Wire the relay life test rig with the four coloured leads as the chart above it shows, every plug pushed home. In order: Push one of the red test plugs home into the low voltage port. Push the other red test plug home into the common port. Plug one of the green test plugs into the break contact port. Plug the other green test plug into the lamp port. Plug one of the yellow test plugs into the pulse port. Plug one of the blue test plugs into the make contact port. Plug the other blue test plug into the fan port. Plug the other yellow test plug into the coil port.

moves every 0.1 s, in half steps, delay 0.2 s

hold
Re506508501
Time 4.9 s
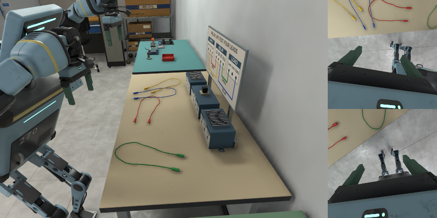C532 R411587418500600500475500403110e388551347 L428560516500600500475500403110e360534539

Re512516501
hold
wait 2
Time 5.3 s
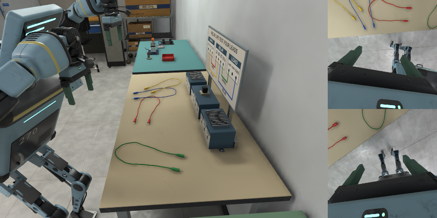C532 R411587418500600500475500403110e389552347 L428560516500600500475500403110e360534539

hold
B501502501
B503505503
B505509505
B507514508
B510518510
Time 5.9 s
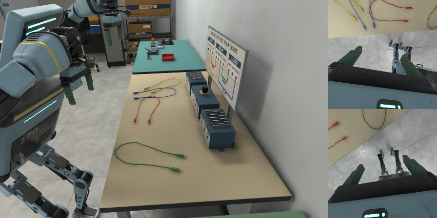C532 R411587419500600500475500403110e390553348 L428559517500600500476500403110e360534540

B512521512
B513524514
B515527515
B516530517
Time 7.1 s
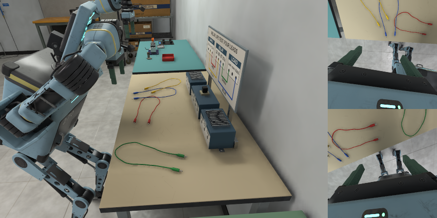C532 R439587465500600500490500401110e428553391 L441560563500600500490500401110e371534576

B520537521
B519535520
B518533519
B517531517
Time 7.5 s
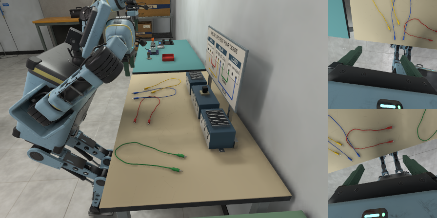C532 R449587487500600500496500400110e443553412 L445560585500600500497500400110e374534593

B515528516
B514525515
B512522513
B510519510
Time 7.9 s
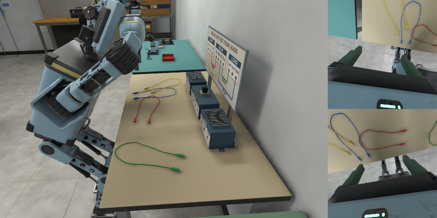C532 R456587505500600500502500400110e455553430 L447560603500600499502499400110e376534607

B508515508
B506511506
B504507504
hold
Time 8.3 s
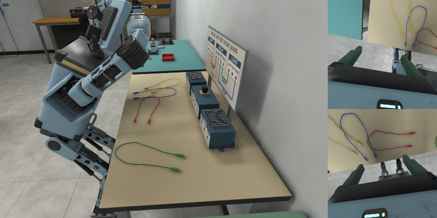C532 R460587517500600500505500400110e461553442 L448560615500600499505499400110e376534616

hold
hold
E493504
E474517
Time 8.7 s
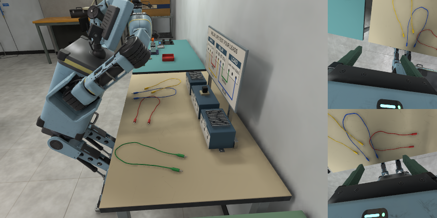C532 R461587519500600500506500400110e463553444 L448560617500600500506500400110e376534618

E450532
E437540
E445534
hold
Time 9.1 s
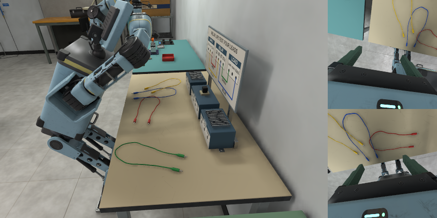C532 R461587519500600500506500400110e463553444 L448560617500600500506500400110e376534618

hold
hold
hold
hold
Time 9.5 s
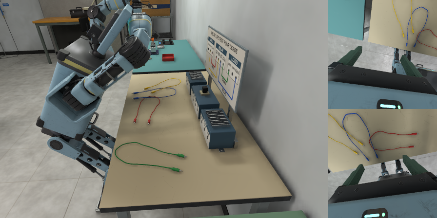C532 R461587519500600500506500400110e463553444 L448560617500600500506500400110e376534618

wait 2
R501502488
R505504472500502498500
R510510445
R513514421500504498500
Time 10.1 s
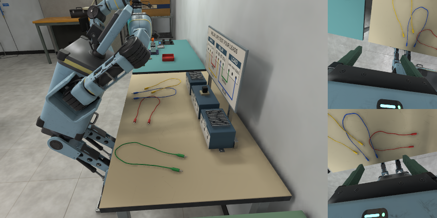C532 R461588518500600500506500400110e463553443 L448560617500600500506500400110e376534618

R516516399500504496500
R519518385499504494500e489522388
R520520377499506494500e477526381
R518520375498506496500e471534384
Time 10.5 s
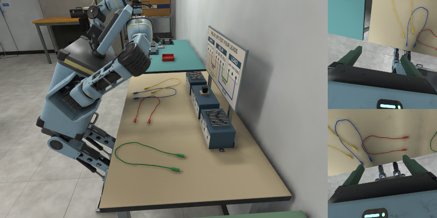C532 R464591499503600501503500400110e463558420 L448560617500600499506500400110e376534618

R520520377498506496500e465540387
R520520377498506496500e456542394
R520520375498506496500e446546395
R520520375499506494500
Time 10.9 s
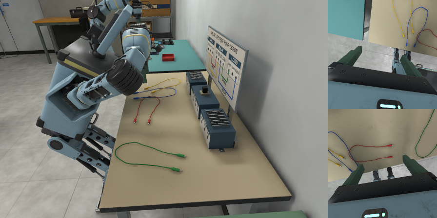C532 R468595475507600500499500400110e457564401 L448559617500600499506499400110e376534618

R520520377499506494500
R520520377498506496500
R520518377498506496500
R520518377499506494500
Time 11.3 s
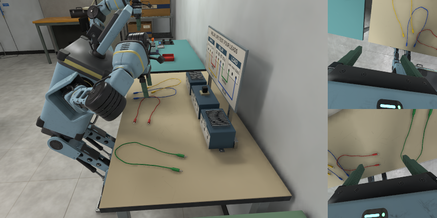C532 R473599448511599500494500400110e444575380 L448560617500600500506500400110e376534618

R518518381499504494500e423538451
R516516391498504496500e432532462
R514512411498504496500e448522476
R512510433498504496500
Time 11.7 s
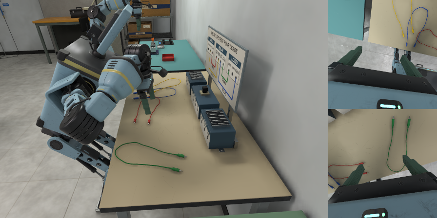C532 R477603421515599499491501400110e428585367 L448560617500600500506500400110e376534618

R509506455
R505504474
R503502488
hold
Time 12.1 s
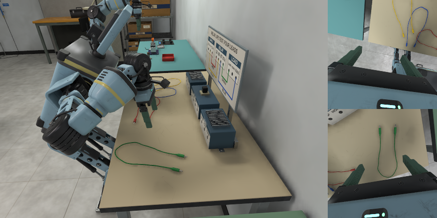C532 R479606405517599498488500401110e418589362 L448560617500600500506500400110e376534618

hold
hold
hold
hold
R502500502
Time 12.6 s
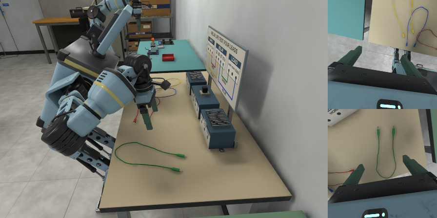C532 R480606404517599498488500401110e418590362 L448560617500600500506500400110e376534618

hold
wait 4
L498500504498502498500
L493502505498506498500
L491502507496508498500
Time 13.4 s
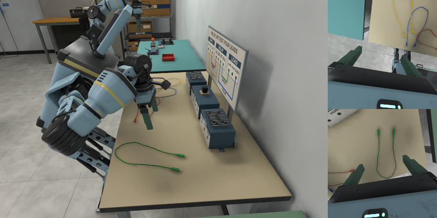C532 R480606404517599498488500401110e418590362 L447560617501600499505499400110e376534618

L491502507494510495500e485508506
L491504509495512493500e481510506
L489504509495514493500e481514512
L486506513495516491500e478520518
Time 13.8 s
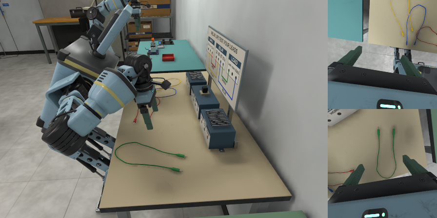C532 R480606404517599498488500401110e418590362 L446560618503600496499496400110e374536620

L485508512493518491500e476524519
L485508512493522491500e476526519
L485510512493524489500e475528521
L485512510493526487500e473534523
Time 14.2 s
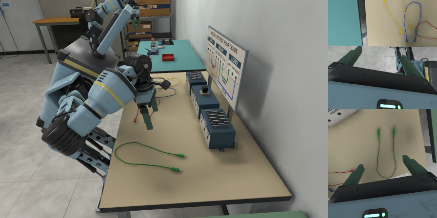C532 R480606404517599498488500401110e418590362 L443562621509599490485492401110e369540623

L485514510492528485500e475538523
L487514509492532483500e477540524
R500498500 L489514507494534481500e479544526
L491516505494536479500e481548528
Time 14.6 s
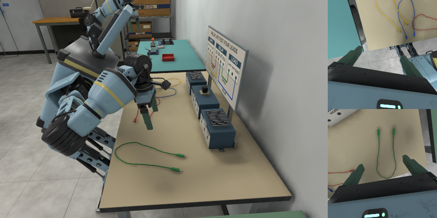C532 R480606404517599498488500401110e418590362 L440564623516597482464489407110e364547628

L492518503494540479500e483550528
L494520499495542477500e487552527
L499520494497544473500e491556527
L501518490497546472500e499558528
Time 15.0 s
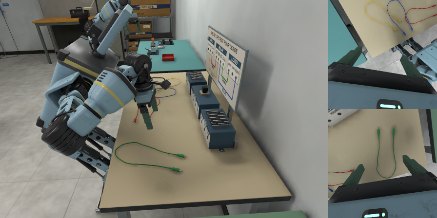C532 R480606404517599498488500401110e418589362 L438569623526592470434494425110e359561636

L504516486499550470500e505560529
L508514481502550468500e509556525
L511512475504552466500e515554524
L511508471504554464500e523556525
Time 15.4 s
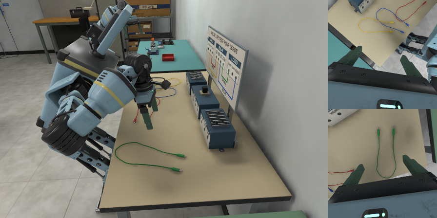C532 R480606404517599498488500401110e418589362 L438572621533585460414510450110e359570640

L514506465507558460500e530554523
L515502459509558459500e534548520
L515498453511558457500e540544519
L516494449513560455500e548540518
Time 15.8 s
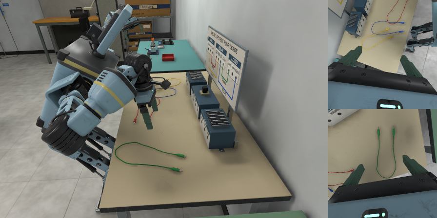C532 R480606404517599498488500401110e418589362 L441573614537577448408538490110e364583646

L513490443517562454500e553530514
L511486439518562452500e555526512
L507482434520562450500e559518509
L508480428522562450500
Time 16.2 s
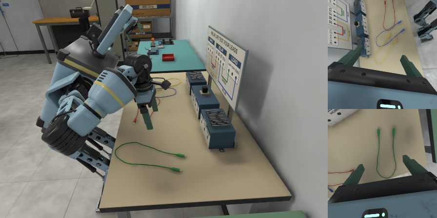C532 R480606404517599498488500401110e418589362 L444572602537570439432565534110e374591649

L519482426519554458500e581500499
Re498496502 L536488430510536479500e589488494
L552494435502516504500e598482487
L563502441495498524500
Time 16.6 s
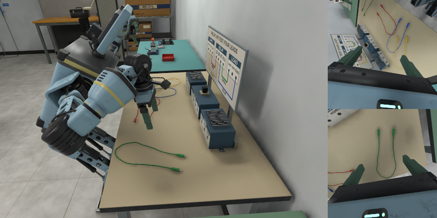C532 R480606404517599498488500401110e418589362 L447568586532568434477573564110e390593651

R500500500 L567508439494490532500
L566512435496486534500
L562514431500486534500
L557518424502484532500
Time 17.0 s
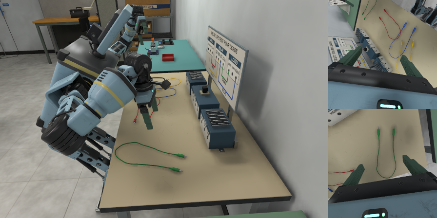C532 R480606404517599498488500401110e418589362 L463569570519572433461568562110e418588644

L553520420503484530500e589490446
L548522417505484531500e588490438
L542526414507484529500e580492435
L536526412509482527500e572490432
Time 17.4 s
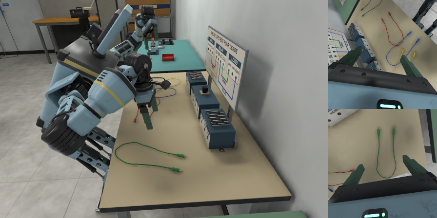C532 R480606404517599498488500401110e418589362 L474573553508577437439554558110e438585632

L531528409511482525500e566492429
L525530408511482523500e559490428
L519534408514482522500e553492425
L512532409514482520500e549494421
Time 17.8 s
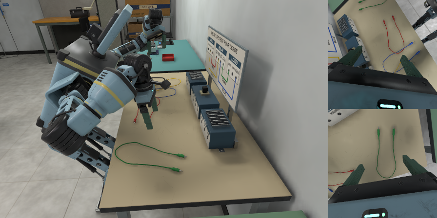C532 R480606404517599498488500401110e418589362 L481579533500583444422535552110e453583616

L506532412514482518500e543494420
L502534416514482516500e537496422
L497536417515482514500e531496423
L495534419513482510500e527498423
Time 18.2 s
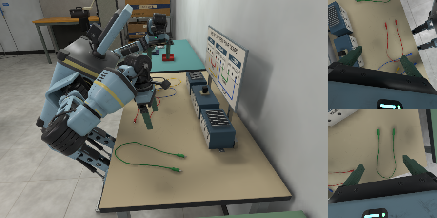C532 R480606404517599498488500401110e418589362 L482586516495588453413520545110e460582603

L491532422513484508500e520498428
L486532428513484508500e516500431
L484534432513484508500e512498433
L483532436513486506500e510500433
